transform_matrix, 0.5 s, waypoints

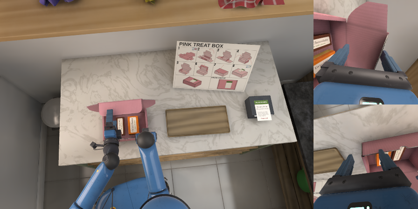R 404 -242 86, 25 -4 -97, 21 98 1, 74. L 526 -108 179, 93 -21 -29, 29 -6 96, 94. Base. Camera 175 -230 1292, 30 -9 -95, -31 -95 0
right matrix: -0.945 0.212 0.251 0.404 0.208 0.977 -0.041 -0.242 -0.254 0.013 -0.967 0.086; gripper: 0.074
left matrix: 0.217 0.286 0.934 0.526 0.976 -0.062 -0.207 -0.108 -0.001 0.956 -0.292 0.179; gripper: 0.094
base: 0.000 0.000 0.000

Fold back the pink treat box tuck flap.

right matrix: -0.948 0.211 0.238 0.404 0.204 0.977 -0.053 -0.242 -0.244 -0.002 -0.970 0.080
left matrix: 0.216 0.298 0.930 0.544 0.976 -0.065 -0.206 -0.111 -0.001 0.952 -0.305 0.153; gripper: 0.090
